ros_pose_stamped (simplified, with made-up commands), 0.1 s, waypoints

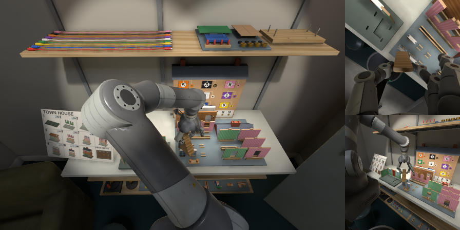R 505 -96 191, 3 3 -100, 38 -93 -2, 33, tips 0 -30 175, 30 98 175, 0 27 177, -30 95 176. Base. Camera 18 132 889, 68 -21 -70, -30 -96 0
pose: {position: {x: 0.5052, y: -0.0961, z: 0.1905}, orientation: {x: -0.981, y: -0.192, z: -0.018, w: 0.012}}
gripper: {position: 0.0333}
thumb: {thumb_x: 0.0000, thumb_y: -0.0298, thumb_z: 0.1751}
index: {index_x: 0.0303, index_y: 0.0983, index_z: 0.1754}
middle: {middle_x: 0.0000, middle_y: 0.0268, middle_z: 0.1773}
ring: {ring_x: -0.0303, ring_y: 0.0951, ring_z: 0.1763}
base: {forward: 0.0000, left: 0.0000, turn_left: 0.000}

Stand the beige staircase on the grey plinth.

pose: {position: {x: 0.5134, y: -0.0617, z: 0.1844}, orientation: {x: -0.993, y: -0.118, z: -0.022, w: 0.017}}
gripper: {position: 0.0187}
thumb: {thumb_x: 0.0000, thumb_y: -0.0071, thumb_z: 0.1666}
index: {index_x: 0.0303, index_y: 0.0982, index_z: 0.1755}
middle: {middle_x: 0.0000, middle_y: -0.0076, middle_z: 0.1625}
ring: {ring_x: -0.0303, ring_y: 0.0950, ring_z: 0.1764}
base: {forward: 0.0003, left: 0.0000, turn_left: 0.000}
